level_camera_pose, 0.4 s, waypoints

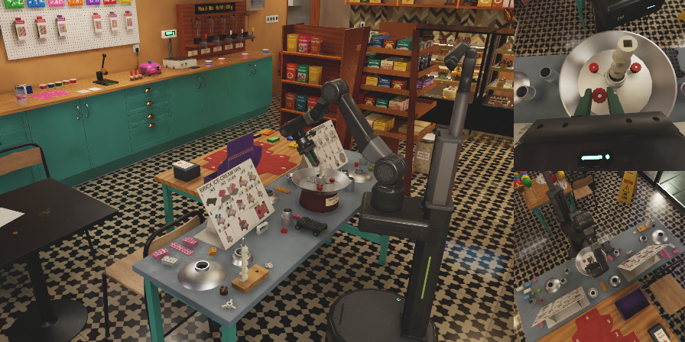R 312 883 2082, 51 79 -35, -57 0 -82, 27. Base. Camera 1093, 0 41 91, 100 0 0
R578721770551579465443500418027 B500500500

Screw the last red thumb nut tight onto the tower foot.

R569731765559579484474500404000
